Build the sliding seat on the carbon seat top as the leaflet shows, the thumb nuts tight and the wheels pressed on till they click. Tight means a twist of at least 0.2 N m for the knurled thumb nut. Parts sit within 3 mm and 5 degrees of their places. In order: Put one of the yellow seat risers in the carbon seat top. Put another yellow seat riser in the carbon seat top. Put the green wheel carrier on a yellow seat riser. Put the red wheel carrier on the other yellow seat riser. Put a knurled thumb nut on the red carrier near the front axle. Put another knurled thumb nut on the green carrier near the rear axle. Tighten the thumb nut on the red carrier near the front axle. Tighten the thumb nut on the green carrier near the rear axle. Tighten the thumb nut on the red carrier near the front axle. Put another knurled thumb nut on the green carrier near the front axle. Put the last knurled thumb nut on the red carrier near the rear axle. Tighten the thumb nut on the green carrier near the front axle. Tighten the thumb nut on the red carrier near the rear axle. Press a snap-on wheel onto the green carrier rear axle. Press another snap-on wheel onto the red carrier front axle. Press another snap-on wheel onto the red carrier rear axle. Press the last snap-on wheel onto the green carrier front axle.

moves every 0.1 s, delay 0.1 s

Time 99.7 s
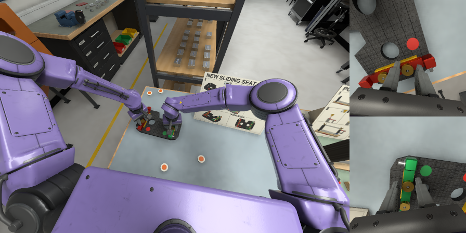C559 R492659321499600500400499495035e559561293 L446659334500600500426500433033e409537300 E509558

hold
hold
hold
R500500500500504500500 L500500499500504500500
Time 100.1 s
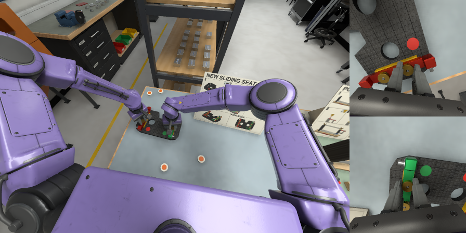C559 R492659321499600500400499495024e559561293 L446659334500600500426500433023e408537300 E509558

R500500500500523500500e497498500 L500500499500524500500
R500500500500545500500 L500500499500546500500
R500500500500562500500 L500500499500563500500e475517497
R500500500500569500500 L500500500500569500500
